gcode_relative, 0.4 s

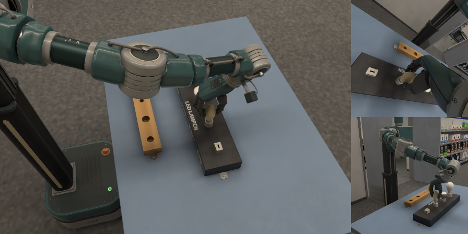R 564 -237 117, 0 0 -100, -98 21 0, 27, tips 15 24 124, 24 66 126, 6 66 125, -10 40 64, -21 39 58. Base. Camera 347 -770 874, 12 58 -81, 97 -23 -2

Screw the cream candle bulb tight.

G91 G1 X-0.1 Y0.5 Z-0.8 A0.0 B-0.3 C-20.8 S12.2
M100 (thumb) 0.7 3.7 -1.1
M100 (index) -0.5 -2.0 -1.0
M100 (middle) 0.2 -1.7 -0.4
M100 (ring) 0.1 -0.1 -3.5
M100 (little) 0.0 1.1 -1.7
